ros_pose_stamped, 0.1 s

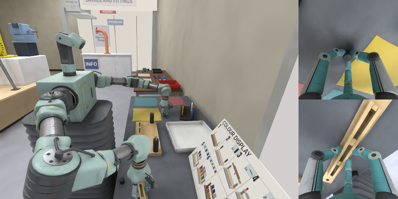R 393 -343 24, 0 0 -100, -99 -16 0, 28, tips 0 -27 147, 16 10 145, -17 10 145. L 602 367 16, 0 0 -100, -50 -87 0, 15, tips 0 14 145, 14 -9 146, -14 -9 145. Base. Camera 406 -779 617, 5 93 -37, 100 -5 1
right_pose: {position: {x: 0.3930, y: -0.3426, z: 0.0237}, orientation: {x: -0.760, y: 0.650, z: -0.002, w: 0.001}}
right_gripper: {position: 0.0282}
right_thumb: {thumb_x: 0.0000, thumb_y: -0.0270, thumb_z: 0.1466}
right_index: {index_x: 0.0162, index_y: 0.0101, index_z: 0.1451}
right_middle: {middle_x: -0.0172, middle_y: 0.0105, middle_z: 0.1452}
left_pose: {position: {x: 0.6023, y: 0.3666, z: 0.0158}, orientation: {x: -0.966, y: 0.257, z: 0.000, w: 0.000}}
left_gripper: {position: 0.0154}
left_thumb: {thumb_x: 0.0000, thumb_y: 0.0141, thumb_z: 0.1451}
left_index: {index_x: 0.0141, index_y: -0.0085, index_z: 0.1463}
left_middle: {middle_x: -0.0141, middle_y: -0.0086, middle_z: 0.1451}
base: {forward: 0.0000, left: 0.0000, turn_left: 0.000}

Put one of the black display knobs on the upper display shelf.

right_pose: {position: {x: 0.3931, y: -0.3430, z: 0.0252}, orientation: {x: -0.760, y: 0.650, z: -0.002, w: 0.001}}
right_gripper: {position: 0.0132}
right_thumb: {thumb_x: 0.0000, thumb_y: -0.0141, thumb_z: 0.1415}
right_index: {index_x: 0.0141, index_y: 0.0020, index_z: 0.1431}
right_middle: {middle_x: -0.0153, middle_y: 0.0024, middle_z: 0.1431}
left_pose: {position: {x: 0.6023, y: 0.3667, z: 0.0158}, orientation: {x: -0.966, y: 0.257, z: 0.000, w: 0.000}}
left_gripper: {position: 0.0293}
left_thumb: {thumb_x: 0.0010, thumb_y: -0.0138, thumb_z: 0.1271}
left_index: {index_x: -0.0259, index_y: 0.0145, index_z: 0.1043}
left_middle: {middle_x: 0.0232, middle_y: 0.0093, middle_z: 0.1141}
